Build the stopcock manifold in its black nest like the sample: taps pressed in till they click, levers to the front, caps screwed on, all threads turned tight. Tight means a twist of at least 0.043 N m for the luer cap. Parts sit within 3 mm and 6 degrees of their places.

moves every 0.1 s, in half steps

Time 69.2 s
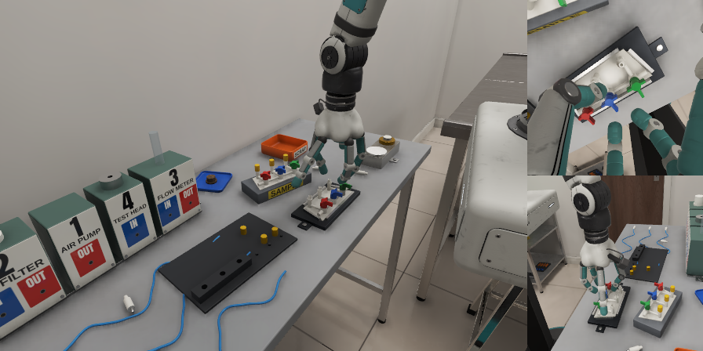C529 R535589415500600500580500440052t500465651i608465633m520527651r480527651l392465633e564436378

Rt500447497i478507514m533545497r468545497l522507514
Rt500463493i484505509m523531493r477531493
Rl508503504
Rl504501501
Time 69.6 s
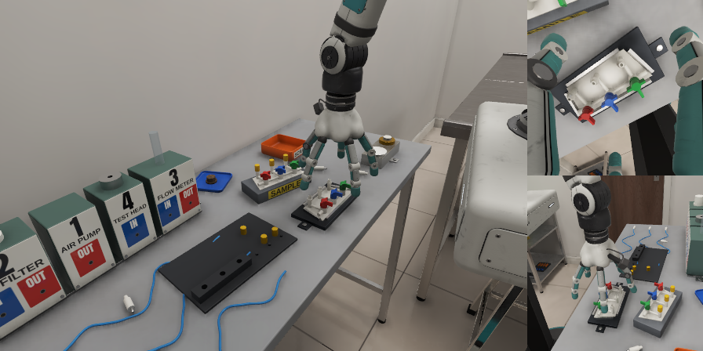C529 R535589415500600500580500440158t500412647i587471646m551570648r449571648l413472646e564436378

hold
hold
R499500498500476500500t500508500i496501500m498497500r502497500l503501500
R496500495500450500500t500512500i493502500m496494500r504494500l506502500
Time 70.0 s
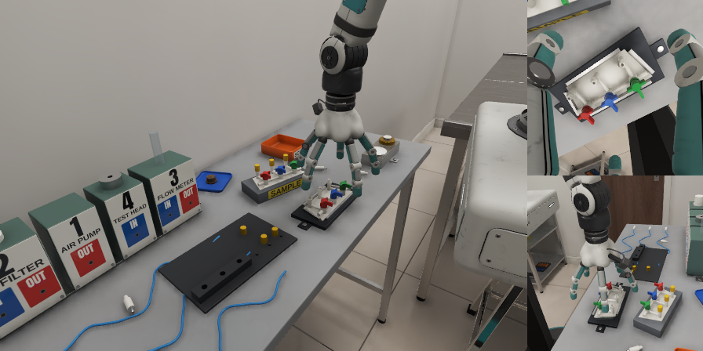C529 R535589415500600500584500445158t500412647i585472647m552571647r448572647l416472647e564436378

R491498492500422500500t500512500i491503500m494492500r506492500l508503500
R488498487500400500500t500508500i491503500m494492500r506492500l509503500
R483498485500390500500t500506500i490503500m494492500r506492500l510503500
R479498481498388501500t500504500i490503500m494492500r506492500l510503500
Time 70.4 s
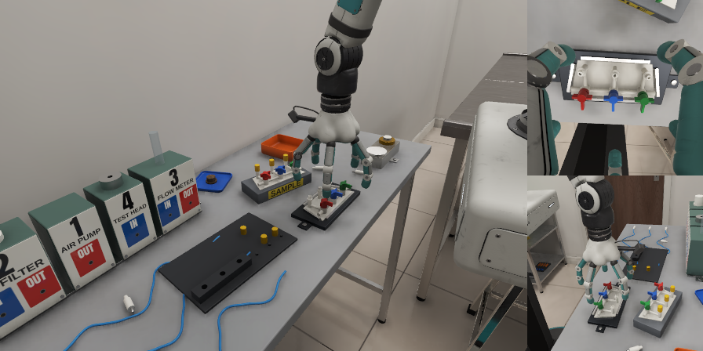C529 R532589413500600500599500512134t500426647i573476647m545561647r455561647l427476647e562436376

R476498478498388501500t500504500i490504500m494491500r506491500l510503500
R474500477500388500500t500505500i490504500m493491500r507491500l510503500
R474500477500388500500t500506500i489504500m493491500r507491500l511504500
R474498477498388501500t500507500i489503500m493491500r507491500l511504500
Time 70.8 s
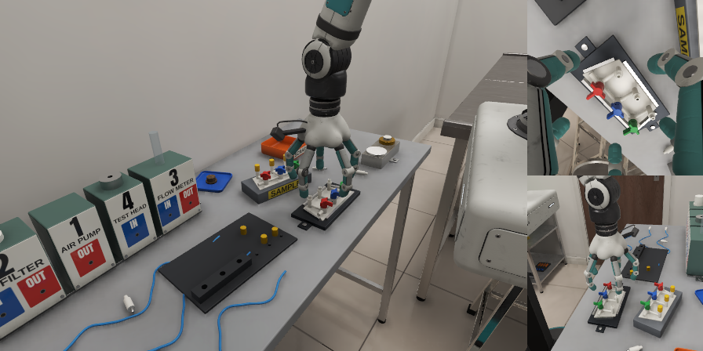C529 R526589408501600500556500583112t500432647i560481647m537550647r463550647l440480647e559437374

R474498479498388501500t500508500i489503500m493491500r507491500l511504500
R474498479500388500500t500508500i489503500m493491500r507491500l510503500
R474498477501388502500t500509500i489504500m493491500r507491500l511503500
R474500477498388501500t500508500i489504500m493491500r507490500l511503500
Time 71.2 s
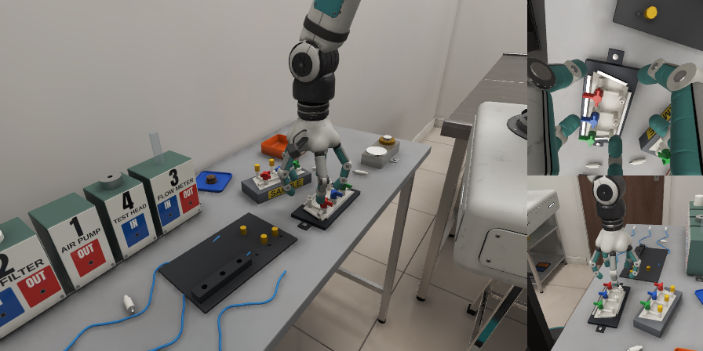C529 R520589403501600500475500597087t500442647i547484647m528540647r472540647l452484647e556437372

R474500477498388501500t500509500i489504500m493490500r507490500l511504500
R474500477500386500500t500510500i489504500m493490500r507490500l511504500
R474500479500386500500t500511500i489504500m493490500r506491500l511504500
R474500479500388500500t500511500i489504500m493491500r506491500l511504500
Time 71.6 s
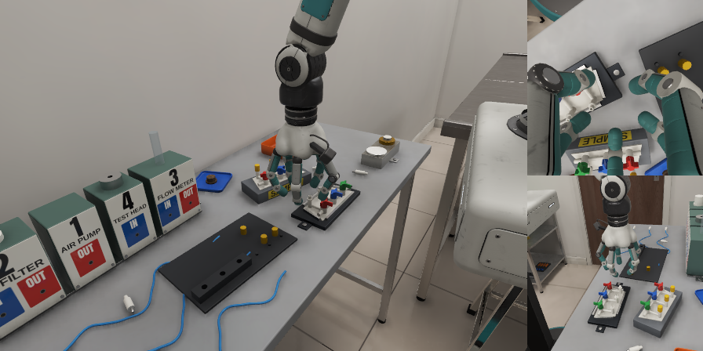C529 R513589398501600501410501544060t500455647i534489647m520528647r480528647l466489647e553438369

R474500477499388503500t500511500i489503500m493491500r507491500l511504500
R474502477498388501500t500511500i489503500m497495500r507491500l511504500
R474504479500388500500t500511499i494502499m497495499r504495499l506502499
R474504479500388500500t500511499i495502499m497496499r502496499l505501499
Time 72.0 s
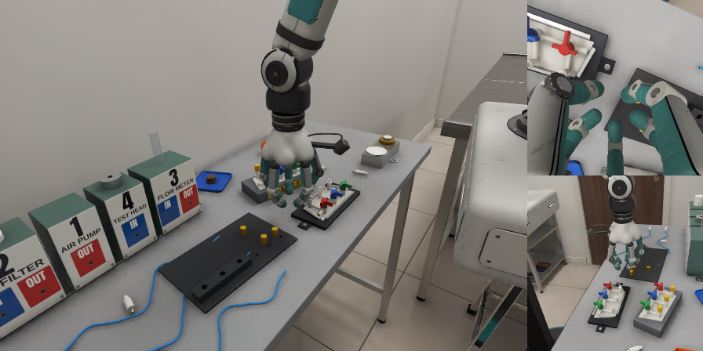C529 R507590393501600501408501462036t500469647i522493647m514520647r487518647l478493647e550439367

R476506478500388500500t500510500
R476508478501388502500t500504498i490503496m495493496r506492496l510503496
R479510481499390503500t500499500i499500500m500499500r501500500l501500500
R485512486498392501500t500502501
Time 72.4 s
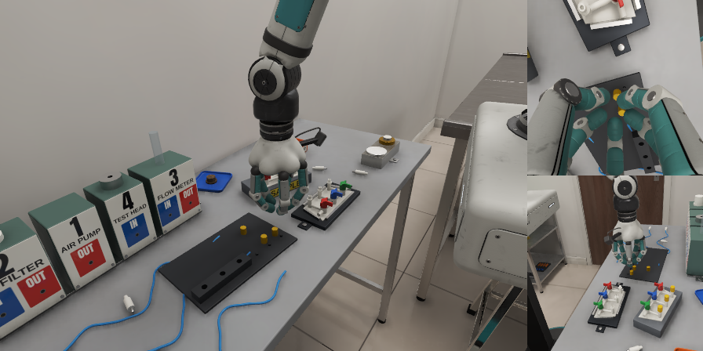C529 R501592388500600500467500406023t500476645i516495645m510515645r490514645l484495645e546440366

R491514490500398500500t500505498i494502497m497496497r503496497l505502497
R494514494500408500500t500516492i480507488m488483488r512483488l520507488
R497510497500430500500t500501500i503499501m501502501r498502501l498499501
R500504500501452502500t500502500i498501499m499499500r501498499l502501499
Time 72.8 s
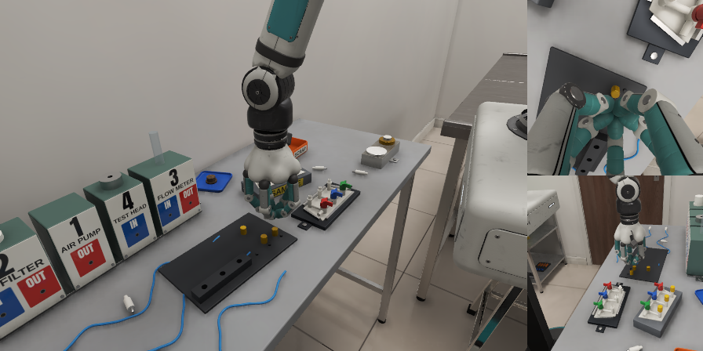C529 R499595387500600500533500406009t500485643i509496641m507509642r494509642l491496642e543443366

R504502501501476502500t500494504i511497505m505507505r494508505l490498505
R504500501500492500500
hold
hold
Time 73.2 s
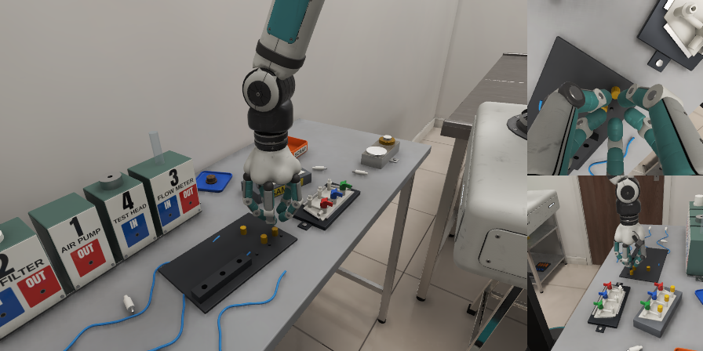C529 R499596387500600500544500410023t500480646i518494646m511516646r489516646l482494646e542443366

R503510501
R504522501500502500500
R504528501
R503528501
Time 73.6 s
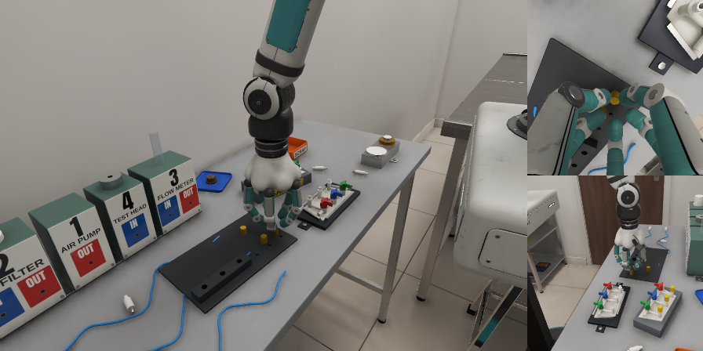C529 R499600387500600500543500410025t500479647i519493646m512516646r488517646l481494646e539445367

R503526501
R502522499
R502514499
R503508501
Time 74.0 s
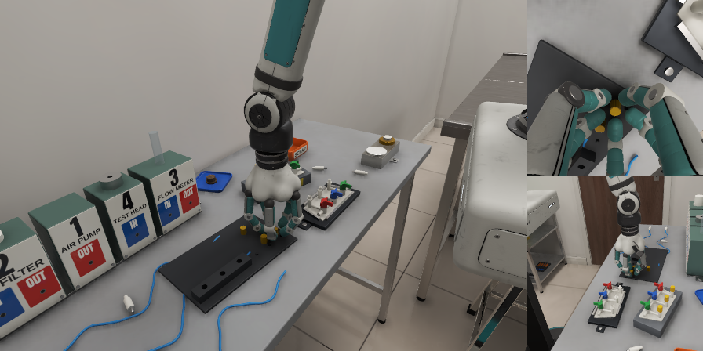C529 R499605387500600500543500410025t500479647i519493646m512516646r488517646l481494646e536449369

R503504501
hold
hold
Rt500504500i497501500m498498500r502497500l503501500
Rt500505500i496502500m497496500r503496500l504501500
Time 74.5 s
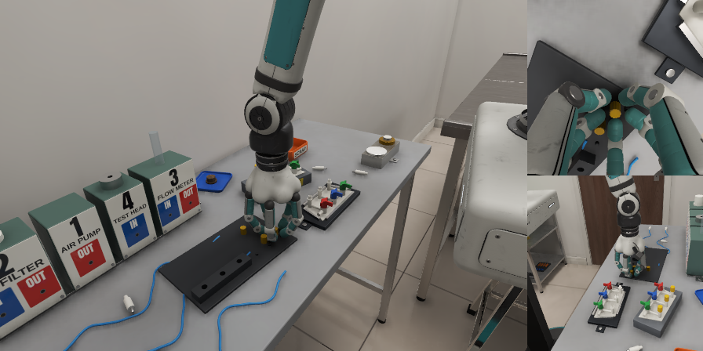C529 R499606387500600500543500410024t500480647i519494646m512516646r488516647l481494647e536449369

Rt500505500i496502500r503496500l505501500
Rt500505500i495502500m497496500r503496500l505501500
Rt500505500i495501500m496495500r503496500l505502500
Rt500505500i495501500m496495499r503495500l505502500
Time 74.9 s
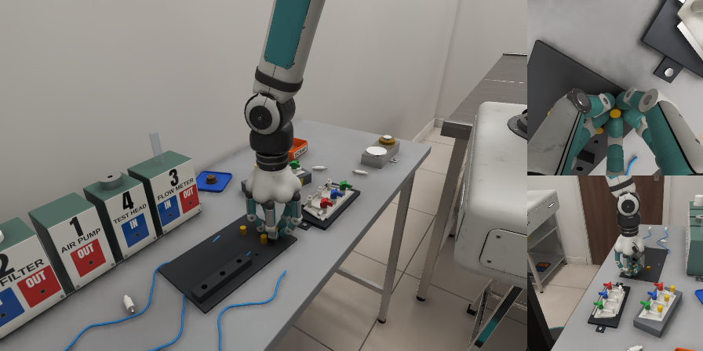C529 R500605387500600500543500410014t500487647i514496647m510514648r492512647l487496647e536449369

Rt500506500i495502500m496494499r503495500l505502500
Rt500500499i499500499m495493498r500499499l501500499
hold
Rm494492498
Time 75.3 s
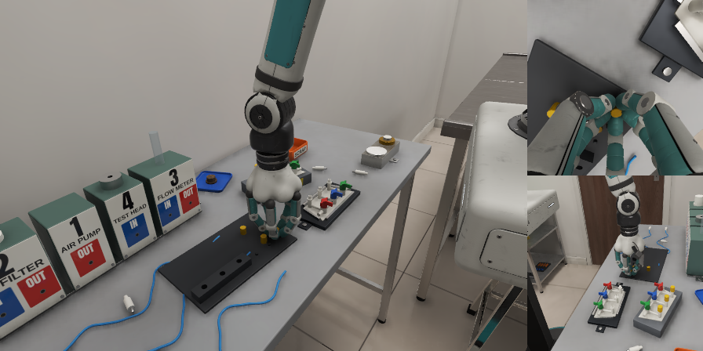C529 R500605387501600500543500410011t500487647i513496647m509512648r492511648l488496647e536449369

Rt500502499i497501499m497496498r502497498l503501499
Rt500506498i493502497m494492495r505493496l508502497
Rt500509496i488504494m492489491r508489493l512504493
Rt500509495i486504492m491487490r508487492l513504492
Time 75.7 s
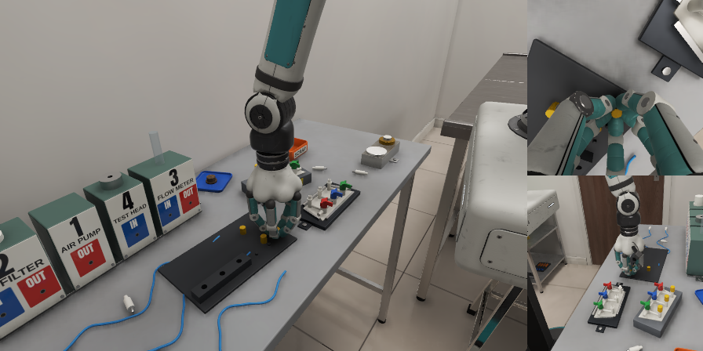C529 R500605386501600500543500410009t500489646i512496647m508511648r493511647l490497647e536449369

R497498503
R497490503m491487491
R501480502t500507497i489504494m492489493r507490494l509503495
R504468501t500506497i491504495m493491494r506492495l508503496
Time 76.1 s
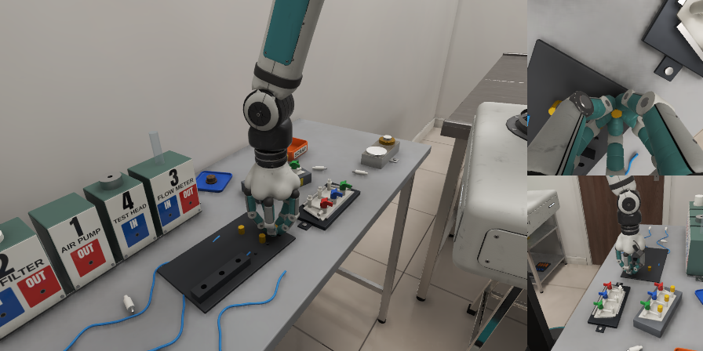C529 R499603387500600500543500410008t500489647i512496647m508511648r493510647l490497646e537448369

R507458502
R508452506i490504494
R518452517500498500500
R533450531500496500500
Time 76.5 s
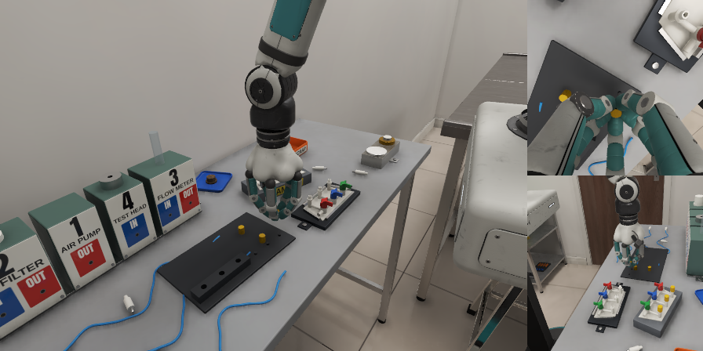C529 R501594389500600500544500410008t500489647i512496647m508511648r493510647l489496647e545441366

R546456546498494501500
R558470557498494501500
R560488563500496500500
R556502558502496499500t500507496r507491494l509504494
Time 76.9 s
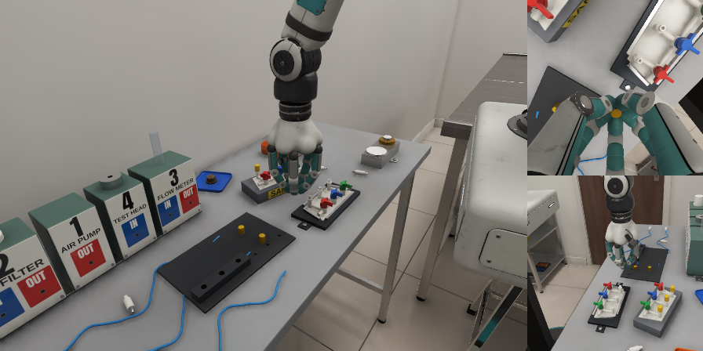C529 R512587400499600500547500412008t500489647i512496647m508511648r493510647l489496647e555437370

R546514546502494499500r506492494
R536522533i489505494m493490494r507491494l510505494
R521524521500498500500i490504494m494491495r506492494l508504495
R511520509500498500500
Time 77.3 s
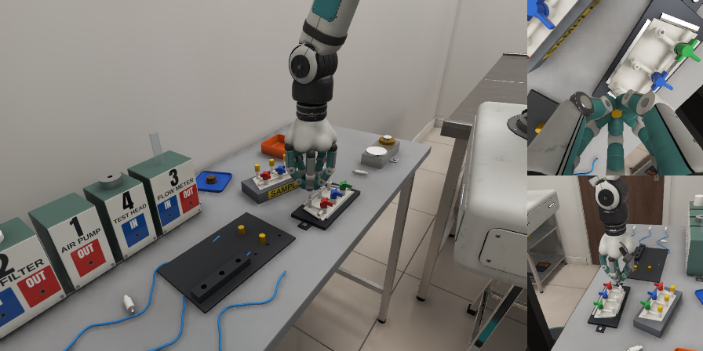C529 R520592408499600500550500413009t500489646i512496647m508511648r493510647l489497647e555439376

R505512503
Ri490504494
hold
hold
hold
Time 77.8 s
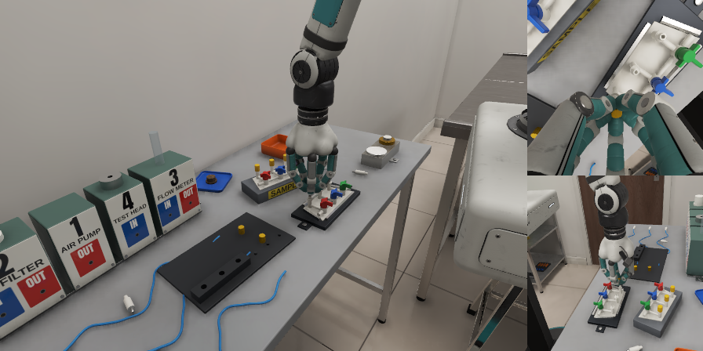C529 R520593408499600500550500413009t500489646i512497647m508511648r493511647l489497647e555440377

R500502500
R500506500
R500510500
R502510499
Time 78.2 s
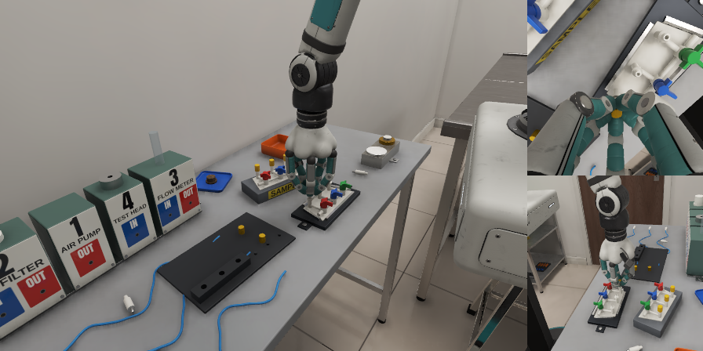C529 R520595408499600500550500413009t500489646i512497647m508511648r493511647l489497647e553441378

R502508499
R502508499
R503508501
R503508501
